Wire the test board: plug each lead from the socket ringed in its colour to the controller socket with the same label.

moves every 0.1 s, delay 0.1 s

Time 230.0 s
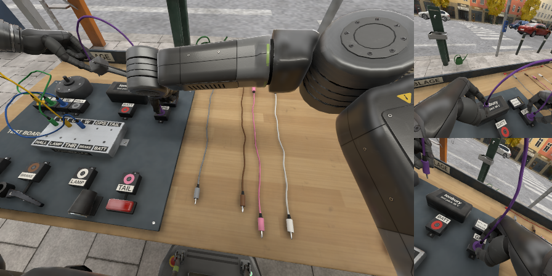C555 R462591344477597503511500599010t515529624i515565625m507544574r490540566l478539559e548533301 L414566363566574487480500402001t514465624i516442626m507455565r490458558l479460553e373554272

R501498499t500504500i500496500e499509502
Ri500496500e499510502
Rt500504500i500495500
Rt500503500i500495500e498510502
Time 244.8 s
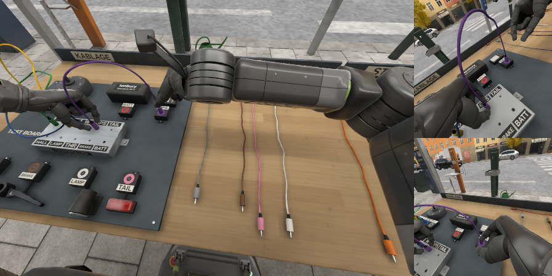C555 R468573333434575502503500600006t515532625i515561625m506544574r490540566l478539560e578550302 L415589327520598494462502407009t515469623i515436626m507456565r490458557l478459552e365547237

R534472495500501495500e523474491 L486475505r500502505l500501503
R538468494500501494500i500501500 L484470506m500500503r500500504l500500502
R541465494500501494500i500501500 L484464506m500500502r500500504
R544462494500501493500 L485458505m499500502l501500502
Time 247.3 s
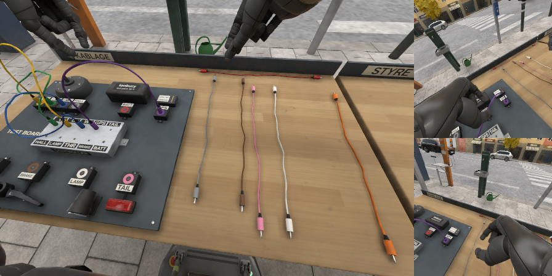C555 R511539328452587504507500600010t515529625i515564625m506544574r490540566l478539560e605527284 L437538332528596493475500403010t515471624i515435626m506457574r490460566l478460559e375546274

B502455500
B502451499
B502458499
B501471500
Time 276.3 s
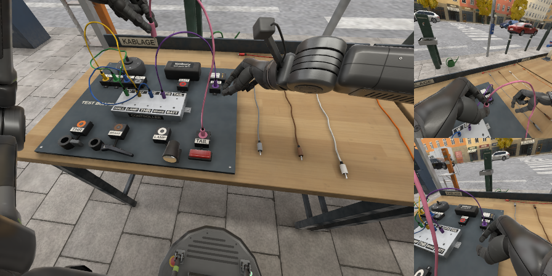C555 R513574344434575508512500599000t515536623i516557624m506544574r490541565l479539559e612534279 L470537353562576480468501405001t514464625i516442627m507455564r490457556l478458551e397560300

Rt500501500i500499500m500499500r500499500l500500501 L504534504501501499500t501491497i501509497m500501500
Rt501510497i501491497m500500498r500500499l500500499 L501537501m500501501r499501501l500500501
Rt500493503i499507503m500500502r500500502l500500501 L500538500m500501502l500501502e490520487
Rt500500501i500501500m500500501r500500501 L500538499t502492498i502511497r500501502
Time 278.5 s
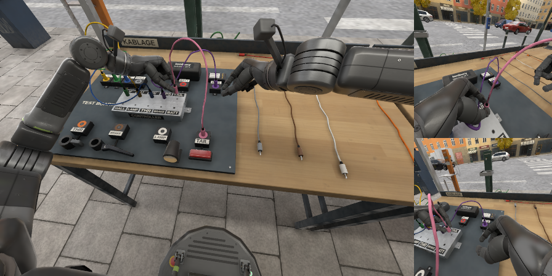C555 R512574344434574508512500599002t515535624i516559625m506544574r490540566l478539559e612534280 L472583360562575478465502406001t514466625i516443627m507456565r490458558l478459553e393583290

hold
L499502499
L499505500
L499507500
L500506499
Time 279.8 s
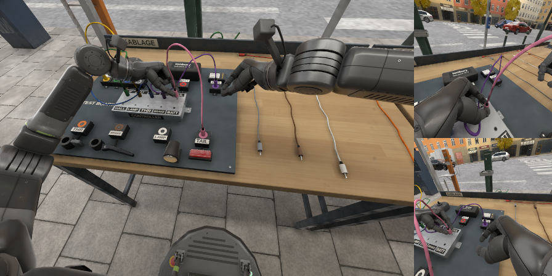C555 R512574344434574508512500599002t515535624i516559625m506544574r490540566l478539559e612534280 L471587360562575479465503406001t515466625i516443627m507456566r490458558l478459553e393585288

Lt502485495i503515494
Lt502483495i503516494m500500498l500500499
L501500499500501501500t502478492i504521491m500500499
L501501499t502477492i503523491
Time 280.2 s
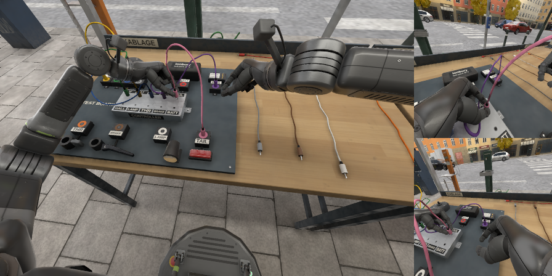C555 R512574344434574508512500599002t515535624i516559625m506544574r490540566l478539559e612534280 L472588360562575479465502406001t515466625i517444626m507455564r490457557l479458552e393585288

L501503499499501501500i504523490r499500499
L500505499
L500505499
L500505499
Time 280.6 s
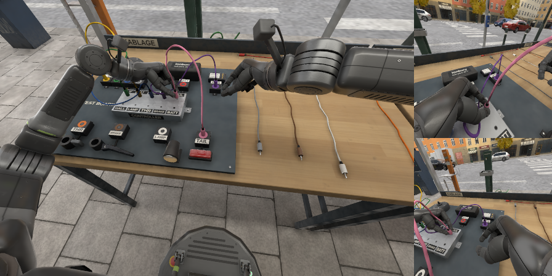C555 R512574344434574508512500599002t515535624i516559625m506544574r490540566l478539559e612534280 L471588360561576477464501407001t514466625i516445626m507455563r490457556l478459551e393585289

L500505499500500501500
hold
hold
hold
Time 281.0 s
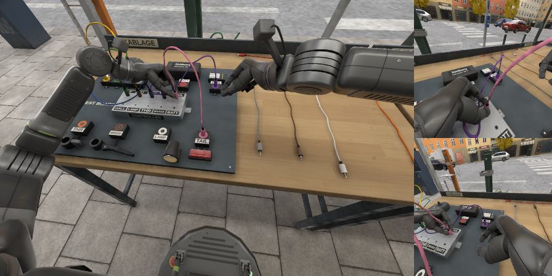C555 R512574344434574508512500599002t515535624i516559625m506544574r490540566l478539559e612534280 L471589361561576478464502407001t515466625i516445626m507455563r489457556l478459551e393585289

hold
hold
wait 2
Lt502482494i503515494m500500502r500500502l500500501
Lt501494498i501502498m500503505r501503504l501501503
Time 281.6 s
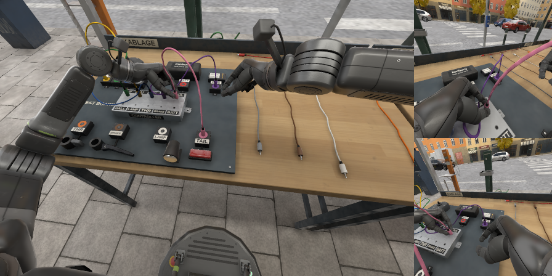C555 R512574344434574508512500599002t515535624i516559625m506544574r490540566l478539559e612534280 L471589361561576478464502407001t515466625i516445626m507455563r489457556l478459551e393585289

Lt500502499i499494499m500501509r500502508l501502507
Lt499504499i498493499m500501509l500501504
Li498493500r500500505l500501502
Lt499503500l500500502
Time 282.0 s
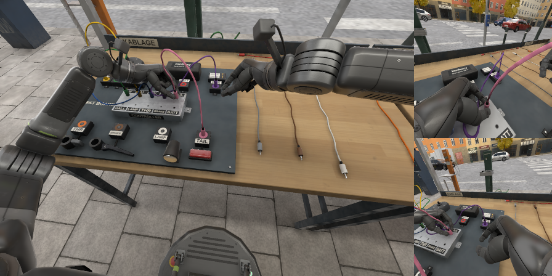C555 R512574344434574508512500599002t515535624i516559625m506544574r490540566l478539559e612534280 L471590360561576477463501407004t515468624i516440625m507457571r490460563l479460557e393585288

Li500499500m499500503r500500502
L501498499501500501500t500503500i500499500
L502496498503500508500t500503500i500499500l500500501
L504495497506500516500t501501500m500499501
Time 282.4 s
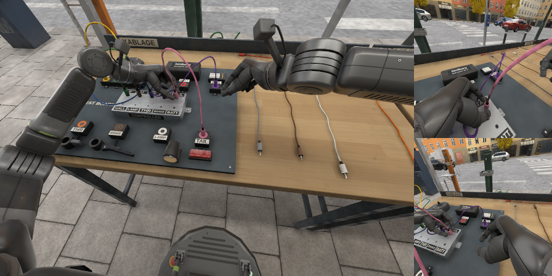C555 R512574344434574508512500599002t515535624i516559625m506544574r490540566l478539559e612534280 L471590360560577477463501407009t515471624i515437625m506457575r490460566l478461558e393585288

L505493497508500520500l501500501
L505494497508500521500t500499500m500500499
L505494496508501521500m500500498
L505495496507501520500
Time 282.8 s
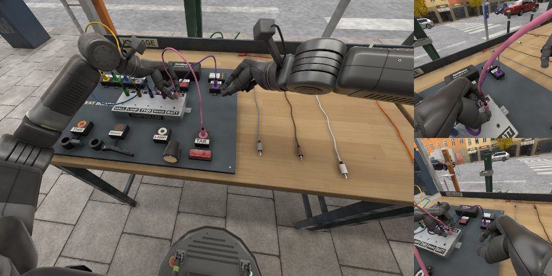C555 R512574344434574508512500599002t515535624i516559625m506544574r490540566l478539559e612534280 L472589360539591485463501407011t515472624i515436625m506456576r490460566l479461559e395579293

L504496498505500513500
hold
hold
R500499499
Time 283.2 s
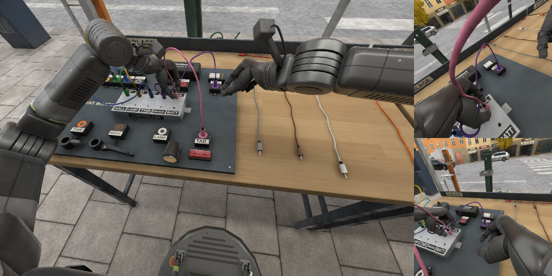C555 R512574344434574508512500599002t515535624i516559625m506544574r490540566l478539559e612534280 L472588360521597492463500407011t515472624i515436625m506456574r490460566l479461559e397576297

hold
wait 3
L501500498
hold
hold
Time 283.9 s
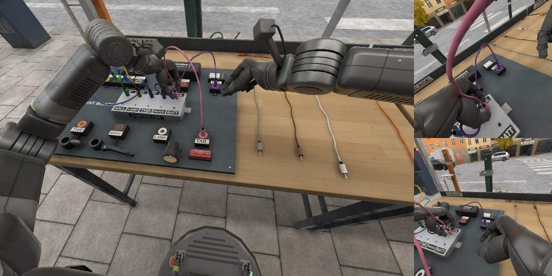C555 R512574344434574508512500599002t515535624i516559625m506544574r490540566l478539559e612534280 L473588359521597492463500407011t515472624i515436625m506456574r490460566l479461559e398576297

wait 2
L499498499
L498498499t500497500i500502500
L498497499t500495500i500505500
hold
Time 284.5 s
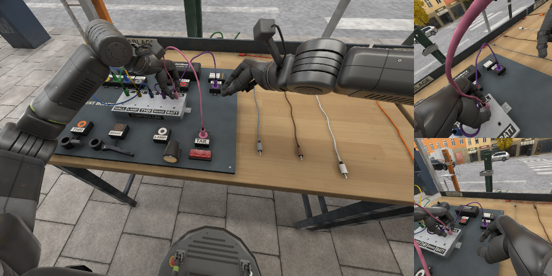C555 R512574344434574508512500599002t515535624i516559625m506544574r490540566l478539559e612534280 L472588359521597492463500407009t515470624i515437625m506456574r490460566l479461559e397576297

Lt500496500i500505500
L501500499t500496500i500501500
L501500499500500501500t500496500
Lt500499499i500503499
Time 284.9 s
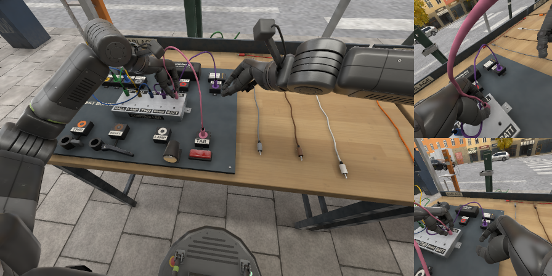C555 R512574344434574508512500599002t515535624i516559625m506544574r490540566l478539559e612534280 L472588359521597492463500407003t515466625i515440626m506456574r490460566l479461559e397576297

L501500500500501503500t501486495i503517494m500500498r500500498l500500499
L502500500500501504500t503472487i506530486m500500497r500500497l500500497
L502501499t505463481i508537479m500500497
L500503498m500500497r500500497l501500497
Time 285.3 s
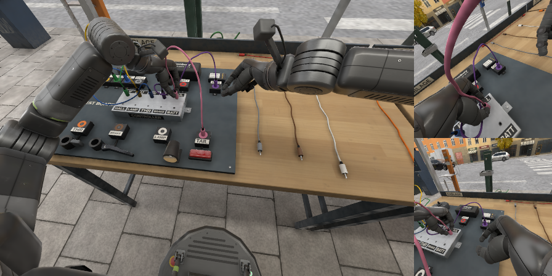C555 R512574344434574508512500599002t515535624i516559625m506544574r490540566l478539559e612534280 L472588360517598491462498408000t515464624i516443625m506456572r490460564l479460558e398575298

L499506498499500501500m500500497r500500497l501499498
L499509498m500500497l501499498
L499511498m500500497r500500497l500500498
L498513498
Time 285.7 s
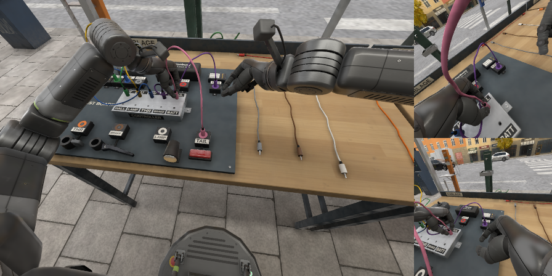C555 R512574344434574508512500599002t515535624i516559625m506544574r490540566l478539559e612534280 L472589360517598491462498407000t515463624i516443625m506456569r490460561l479460555e398575298

Li508536479m500500497r500499497l500500498
L499509497
hold
Lm500500497r500499498l500499498
hold
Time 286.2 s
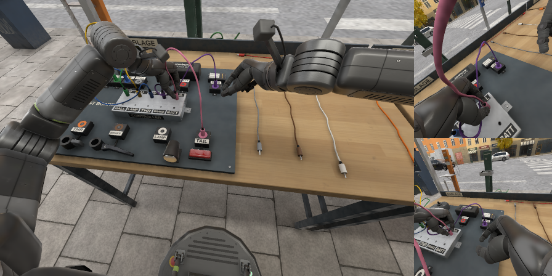C555 R512574344434574508512500599002t515535624i516559625m506544574r490540566l478539559e612534280 L472590360517598492462499407000t515463623i516443625m506455565r490459558l479460553e398576298

L499507498499500501500
L500503499500500501500r500499499
L500500499e498497500
L500499499500500500500
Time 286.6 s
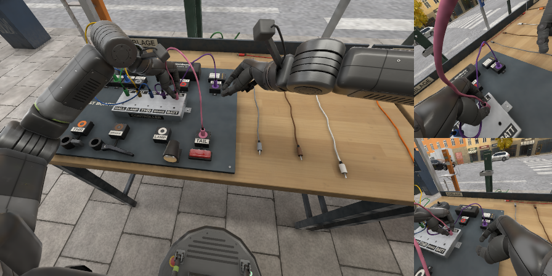C555 R512574344434574508512500599002t515535624i516559625m506544574r490540566l478539559e612534280 L472590360516598492462499408000t515463623i516443625m506455563r490458556l478459551e398576298

L499498499
hold
Lt504467484i507534482r499499499l500499500
Lt505466483i508535481
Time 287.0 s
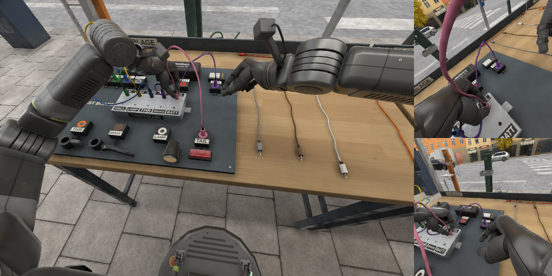C555 R512574344434574508512500599002t515535624i516559625m506544574r490540566l478539559e612534280 L472589360516598492462499408000t515463624i516443625m506455563r490457556l478458551e398575297

Li507534481m500499499
Lt505465482i508536479
Lt505463481i508537478
Lt505464481m500500501
Lt504473488i506528486m500501503r500501502l500501501
Lt501491497i502510496m500503505r501503506l501502505
Lt500504500i500496499m500501507r500502507l501503506
Lt500506501i499495500r500501505l501502507
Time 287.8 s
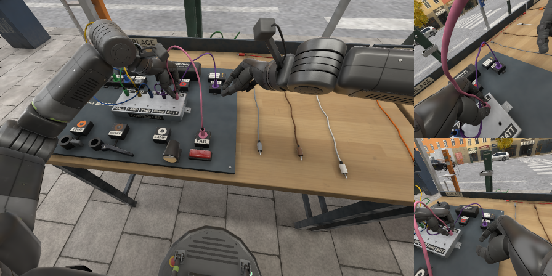C555 R512574344434574508512500599002t515535624i516559625m506544574r490540566l478539559e612534280 L472589360516598492462499408000t515464624i516442626m506457566r490459559l478460554e398575297

L500498499t500506501i499495500m500500503
R501497498t500497500i500504500 L500497499t500505500i499495500m500500502r500500502l500500502
R508487495499500498500t500494500i499506500 L497491501t500503500m500500502r500500502l500500501
R516473492499500495500 L492484503i500498500m500500502r500500502
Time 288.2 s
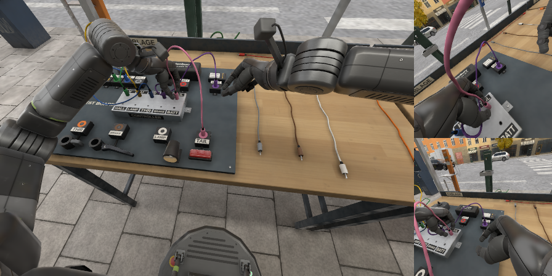C555 R513574343434575508512500599004t515533624i516560625m506544574r490540566l478539559e612534279 L472589360516598492462499408009t515470624i515436625m507456571r490459564l478461559e398574297

R524460488499500492500 L485475505m500500502r500500502
R529453486499500491500 L481468506m500500502
R531450485499499490500e510474474 L481459506
R530450485499499490500e507476476 L484455503500499500500
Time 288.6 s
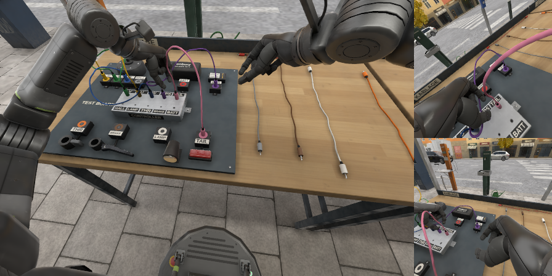C555 R523558339442581507512500599010t515529624i515564625m506544574r490540566l478539559e616526272 L466578362516598492462499408011t515472624i515435625m507456573r490459566l478461559e397570298

R526456487498500492500e504481481 L491450495500498498500
R521465489498500493500 L498447487499496497500
R512479493 L503446478499494496500
L507449472499493496500
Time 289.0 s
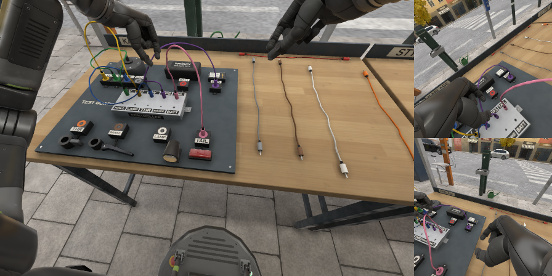C555 R533541334452587505512500599010t515529624i515564625m506544574r490540566l478539559e618517263 L463557360520598492466499406011t515472624i515435625m507456574r490459566l478461559e398561301

L507456472499493496500
L506465477499494496500
L503480486
L502492494
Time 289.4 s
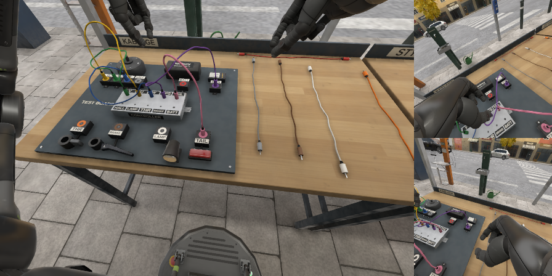C555 R534541334452588505511501599010t515529624i515564625m506544574r490540566l478539559e618517263 L465541350526596493475500403011t515472624i515435625m507456574r490459566l478461559e399552303

hold
hold
L500499499
hold
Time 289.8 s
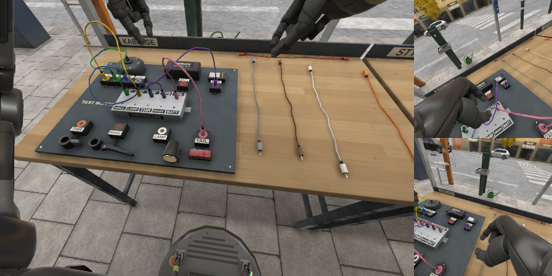C555 R534541334452588505511501599010t515529624i515564625m506544574r490540566l478539559e618517263 L466541349526596493475500403011t515472624i515435625m507456574r490459566l478461559e400551303

hold
hold
R501499499
B501498499
B506492497
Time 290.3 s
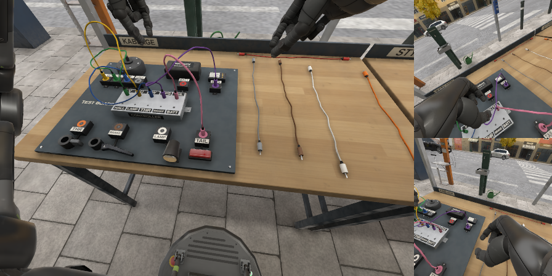C555 R534541334452588505511501599010t515529624i515564625m506544574r490540566l478539559e618517263 L466540349526596493475500403011t515472624i515435625m507456574r490459566l478461559e400551303

B512482493
L504500501500500500500 B517473489
B522465485
B527458482
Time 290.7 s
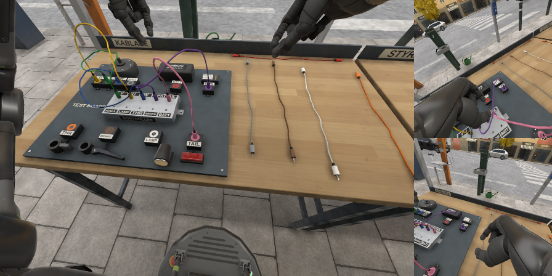C555 R535541334453588505512500599010t515529624i515564625m506544574r490540566l478539559e620517263 L466541350527596493475500403011t515472624i515435625m507456574r490459566l478461559e401552304

B531452480
B533448479
B534445477
L500498498 B535444476
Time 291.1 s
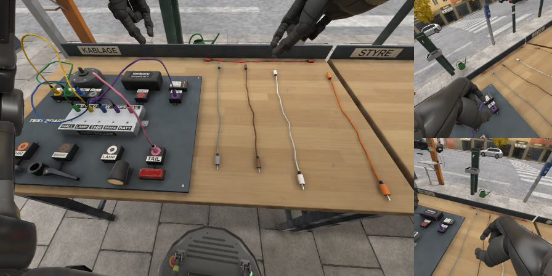C555 R534541334452588505512501599010t515529624i515564625m506544574r490540566l478539559e619517263 L466541349527596493475500403011t515472624i515435625m507456574r490459566l478461559e400552303

B535444477
B534446478
B531450479
B528457481
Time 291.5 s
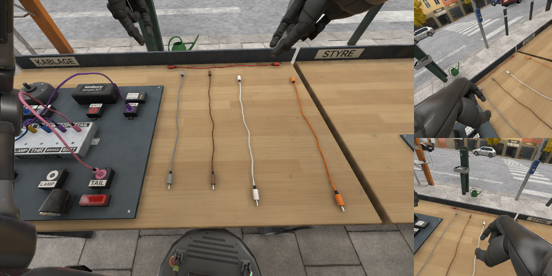C555 R534541334452588505511501599010t515529624i515564625m506544574r490540566l478539559e618517263 L465541349527596493475500403011t515472624i515435625m507456574r490459566l478461559e399552302

B524463484
B519470488
B514478492
B508488495
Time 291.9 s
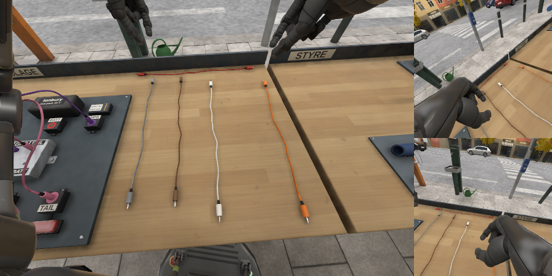C555 R534541334452587505511501599010t515529624i515564625m506544574r490540566l478539559e618517262 L465540349526596493475500403011t515472624i515435625m507456574r490459566l478461559e398551302

hold
hold
hold
hold
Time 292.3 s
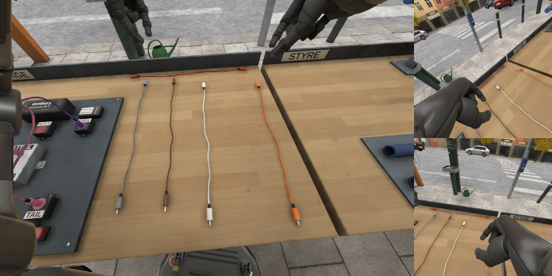C555 R533541334452588505511501599010t515529624i515564625m506544574r490540566l478539559e618516263 L465540349527596493475500403011t515472624i515435625m507456574r490459566l478461559e399552302

hold
hold
hold
hold
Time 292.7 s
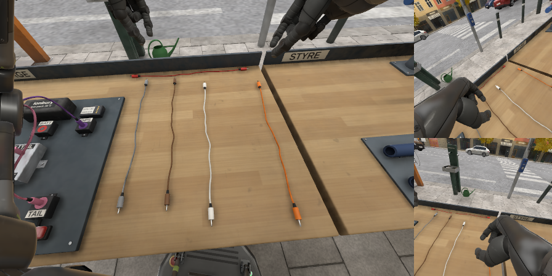C555 R534541334452588505511501599010t515529624i515564625m506544574r490540566l478539559e618517263 L465541349527596493475500403011t515472624i515435625m507456574r490459566l478461559e399552303

R506503489500505495500 L505503505502505504500
R513507479499511490500 L512508512503510507500
R520511470497516486500 L519512517504514511500
R524514464496519484500 L522515520506516513500
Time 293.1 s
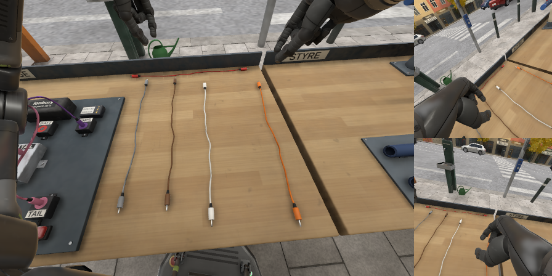C555 R537542330458591508518500598010t515529624i515564625m506544574r490540566l478539559e619515261 L468542352521597493468501405011t515472624i515435625m507456574r490459566l478461559e402552304

R526516461495520482500 L525517522508518513500
R525517460493521481500e489478492 L526517523510519513500
R522517461491522482500e483475497 L528517523511519513500
R518518461489522482500e478475503 L532518522512520512500
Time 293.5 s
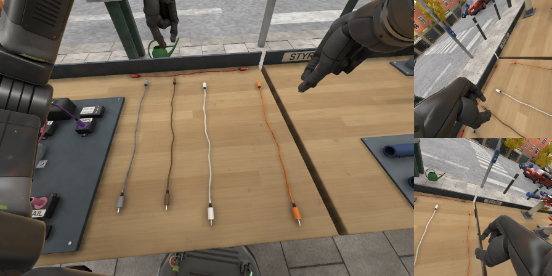C555 R548549316483598509545499589010t515529624i515564625m506544574r490540566l478539559e617508256 L476549361502600500445501416011t515472624i515435625m507456574r490459566l478461559e411551309

R513518462488522483500 L538518521512520511500
R509519463486522483500 L542519521513520510500
R506519464485522485500 L545519520514520510500
R504520464484521486500e466484518 L546519519515520509500
